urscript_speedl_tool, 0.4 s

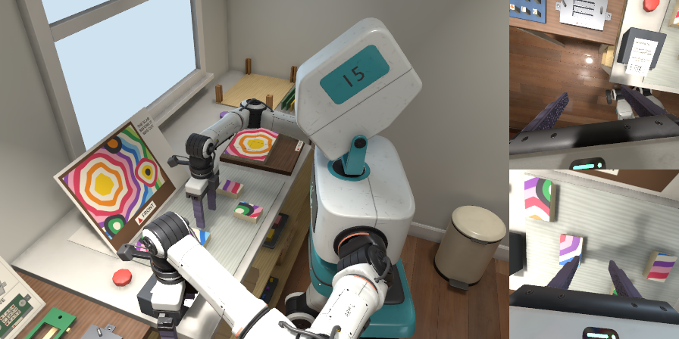R -143 877 913, 1 100 1, 34 -1 94, 72. L -142 753 467, 0 100 0, 7 0 100, 128. Base. Camera 1805, 0 61 79, 100 -1 0

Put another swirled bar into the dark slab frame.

speedl(in_tool([0.022, -0.134, 0.013, 0.00, 0.00, 0.03]), a=5) # right
rq_move(111) # right
speedl(in_tool([0.000, 0.000, 0.000, 0.00, 0.00, 0.00]), a=5) # left
rq_move(0) # left
set_base([0.000, 0.000, 0.000])
